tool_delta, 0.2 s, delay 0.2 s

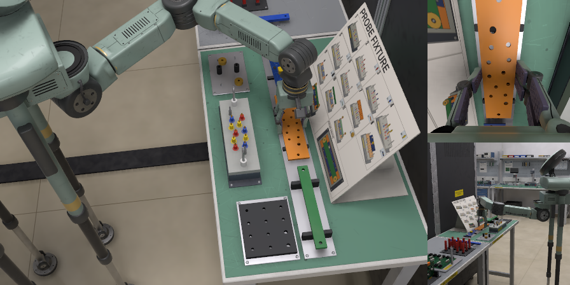R 146 1092 855, 0 100 0, -100 0 -9, 55. Camera 1918, -5 81 59, 100 6 0

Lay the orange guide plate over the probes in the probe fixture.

R500500491500500500490
